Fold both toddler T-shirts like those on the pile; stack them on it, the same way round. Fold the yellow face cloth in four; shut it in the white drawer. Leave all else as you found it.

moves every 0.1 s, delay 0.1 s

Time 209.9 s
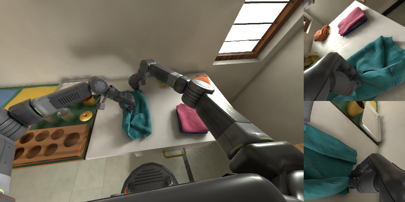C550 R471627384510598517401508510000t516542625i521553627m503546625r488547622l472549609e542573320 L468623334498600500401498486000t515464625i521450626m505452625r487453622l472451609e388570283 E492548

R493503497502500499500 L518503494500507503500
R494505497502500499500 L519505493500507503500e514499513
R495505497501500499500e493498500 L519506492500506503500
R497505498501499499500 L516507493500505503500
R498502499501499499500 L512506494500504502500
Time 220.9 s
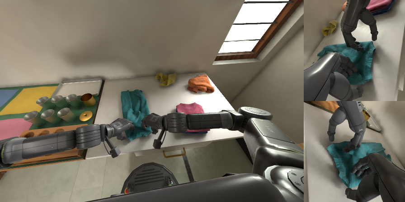C550 R495633309494600504418493557038t515520624i521573626m504573626r487574622l472575609e598590299 L467633304505600505440507420037t515479624i521427625m504427625r487426622l473424609e374579261 E492548

L500504501
hold
R500502500
Rm499500500 Lt501500501m500499501
hold
R500502500t501505501i500495500m500495500r500495500l500494500 Lt500496500i500504500m500504500r500505500l500504500
R499502501t501505500 L501501501501500500500t500495500m500505500
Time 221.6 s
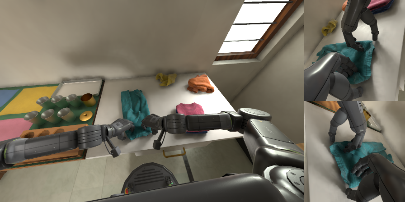C550 R495634310494600504418493557038t514520624i521572626m504572625r487573622l472575609e597591300 L467634305504600505440507420036t515479624i521427625m504428625r487427622l473425609e374580261 E492548

R499502502500500501500i500494500m500495500r500495500 Li500504500m500505500r500505500l500504500
R499502502t501507500i500494500m500494500r500495500l500495500 L501501501501500499500t500495500i500504500m500505500r500505500l500505500
R499502501501501501500i500494500m500495500r500495500l500495500 L501502501t500495500i500504500m500505500r500505500l500505500
R499502501501501501500t500505500i500494500m500494500r500495500l500495500 L501502501501499499500t500495500i500504500m500505500r500505500l500505500
R499502501501500502500t500507500i500494500m500494500r500495500l500495500 L501502502502499499500t501494500i500505500m500505500r500505500l500505500
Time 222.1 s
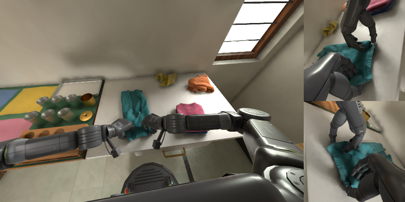C550 R494634310493600505418491557025t515524625i521564626m504564626r487564622l472565609e597591300 L467634305505600507440509420025t514475625i521434625m504435625r487435622l472432609e374580261 E492548

R499503501501500502500t500507500i500493500m500494500r500495500l500495500 L501502502502500499500t501494500i500505500m500505500r500505500l500505500
R500503502501500502500t500507500i500493500m500494500r500495500l500495500 L500502502502500499500t501493500i500505500m500505500r500505500l500506500
R500503502t500508499i500493499m500494499r500495500l501495500 L500502502501500498500t500494500i500505500m500505500r500505500l500506500
R499503502501500501500t501509499i500492499m500494499r500495500l501495500 L500502501501500498500t500493500i500505500m500505500r500505500l500506500
R499503502502500502500t500508499i500493499m500494499r500495500l500495500 L500502501502500499500t500493499i500505500m500506500r500505500l500506500
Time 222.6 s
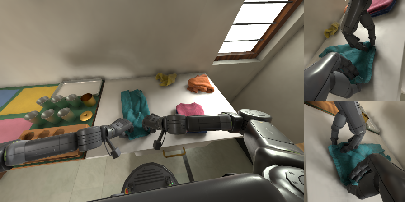C550 R494634311490599507418488557008t515532625i521555626m504556625r487557622l473558609e598592299 L467634306508599510440512421012t515469625i521441625m504442626r487442622l472441609e374581260 E492548

Rt500506499i500494499m500495500r500495500l500495500 L500502501t500492499i500505500m500506500r500506500l500506500
Rt500506500i500494499m500495500r500495500l500495500 Lt500493499i500505500m500506499r500506500l501506500
Rm500495500r500494500l500495500 L500502501500499499500t500494500i500506500m500506500r500506500l501506500
Rt500507500m500494500r500494500l500495500 Lt500494499i500507499m500501499r500506500
Rt501513496i499493497m501496498 Lt500498499i500508498
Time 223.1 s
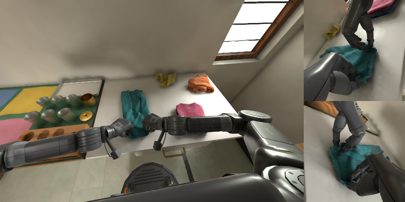C550 R493633311488599508419486556001t515535626i522551626m504551627r487549622l472550609e598592298 L468633306509599512441515421002t515464626i521447627m504447626r487450622l473450610e373582259 E492548

Rt503530487i498483493m501491495 Lt501487496i499508497m500505498
Rt506544475i497475487m502486492 Lt503470488i498516493m501510496
Rt507546472i497472485m501485492 Lt506456477i497524488m501514494
R501502500t507545473 Lt506454473i496526487m501514493
hold
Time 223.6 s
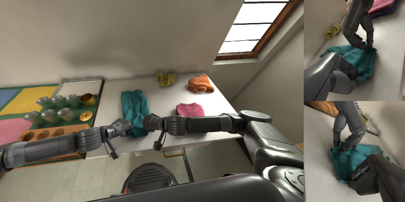C550 R493634311488599509419486556000t516538625i521552626m504549625r487547622l472548609e598592298 L468634306509599512441515421000t515462625i522447626m504449625r487452622l473451610e373582259 E492548

Lt506455473i496528486
hold
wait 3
R500495501 L499495500499500501500
R500487502499500499500 L499487502
R499477506499500499500 L498476505498499501500
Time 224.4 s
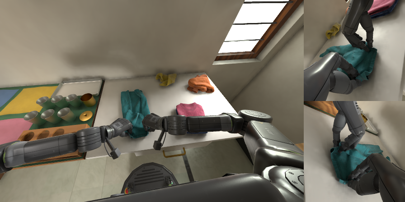C550 R494632311489599508419487556000t516538625i522552626m505549626r487547622l472548609e598591299 L467632306508599511441513421000t517462625i522447626m509449626r487453622l473451610e373580259 E492548

R499470509499499499500e496479515 L497470508e498480511
R499468511498499498500 L497468510498499501500
R499470513 L496470512498499501500
R497472516499499498500 L496472515498499502500
R497473519499499498500 L495473518498499502500
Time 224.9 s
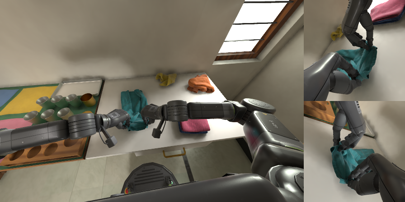C550 R493617317492599506417490556000t516538625i522552626m505549626r487547622l472548609e596581306 L465617311506600508442510419000t517462625i522447626m509448626r487453622l473451610e373571264 E492548

R496473523498499498500 L494474522498499502500
R495475526498499498500 L493474525498498501500
R493477528499499498500 L493478527498498501500
R493480529499500498500 L492481529498499502500
R493486530499500498500 L492486530498499502500
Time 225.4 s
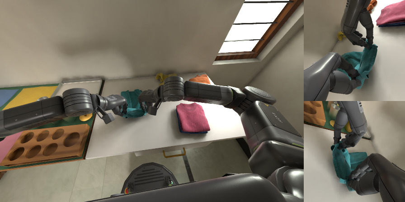C550 R490606330495600503416495554000t516538625i522552626m505549626r487547622l472548609e591572312 L462606324503600504443505418000t516462625i522447626m509448626r487453622l473451610e375564270 E492548

R494492530499500498500 L492491530498499502500e506490512
R493496530499499497500 L492495529498498502500
R493498530498499497500e484491509 L493498529498498502500
R493500530498499497500 L493500530497498502500
R493500531498500497500 L492501531497499502500
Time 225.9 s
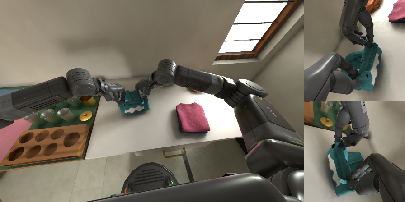C550 R486604345500600499415501553000t516538625i522552626m505549626r487547622l472548609e583568316 L458604339500600499445499416000t516462625i522447626m509448626r487453622l473451610e379560276 E492548

R493503532498500497500 L491502532497499503500
R493504532499500497500 L492502531497498503500
R494504527499499497500 L494502526
R495503519 L496501519499499501500
R498501509500500499500 L497500510
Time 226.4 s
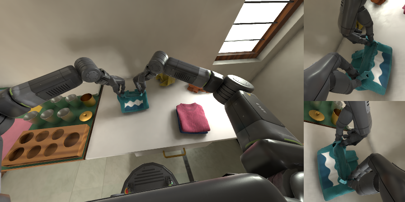C550 R483606359505600496415507552000t516539625i522552626m505549626r487547622l472548609e573567319 L454605353497600494447493415000t516462625i522447626m509448626r487453622l473451610e385560282 E492548

hold
R501499499
hold
hold
hold
hold
